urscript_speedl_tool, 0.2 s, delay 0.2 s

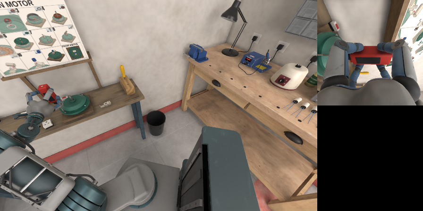R -628 479 519, -25 3 97, 68 -71 20, 57, tips 0 -38 156, 39 0 157, 0 38 157, -40 0 157. Base. Head -78 48. Camera 701, 0 74 67, 100 0 0

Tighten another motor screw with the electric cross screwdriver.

speedl(in_tool([-0.007, -0.005, 0.000, 0.00, 0.00, 0.00]), a=5)
rq_move(188)
set_thumb([0.000, 0.000, 0.000])
set_index([0.000, 0.000, 0.000])
set_middle([0.000, 0.000, 0.000])
set_ring([0.000, 0.000, 0.000])
set_base([0.000, 0.000, 0.00])
set_head([0.00, 0.00])
